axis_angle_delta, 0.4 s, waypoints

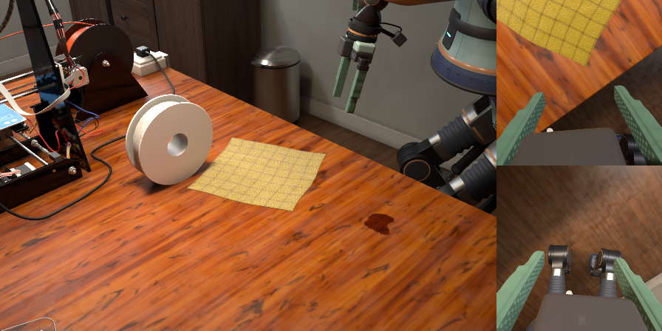R 408 51 979, 0 0 -100, 0 -100 0, 80. L 484 431 902, 23 8 -97, 20 -98 -3, 80. Camera 641 1621 1475, 4 -85 -53, -100 -3 -4

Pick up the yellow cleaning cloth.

right position: 0.0 0.0 0.0; rotation: 0.24 0.97 0.06 0.1
left position: 11.4 4.1 -3.2; rotation: 0.16 -0.78 0.60 12.3
